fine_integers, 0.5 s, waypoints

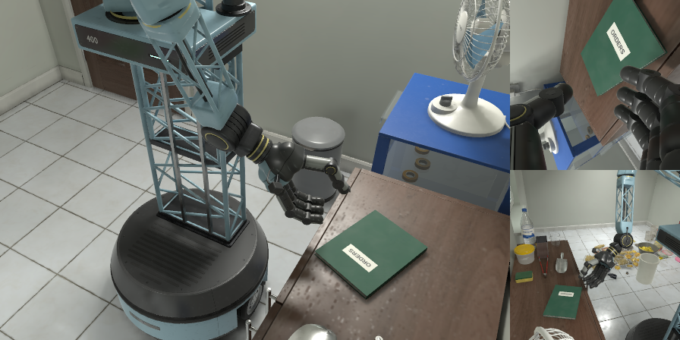R 186 583 127, -24 78 -59, 26 -53 -81, 60, tips 0 -42 176, 30 40 178, 0 40 178, -30 40 178. Camera 911 804 842, -66 -37 -65, -48 88 -1
18590,58273,12722,-21573,-4219,1166,5957,0,-4241,17573,3034,4047,17799,0,4046,17799,-3034,4044,17799

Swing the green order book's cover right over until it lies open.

15127,60567,9430,-22395,-1885,2288,6014,0,-4288,17579,3034,4084,17804,0,4084,17804,-3034,4083,17804
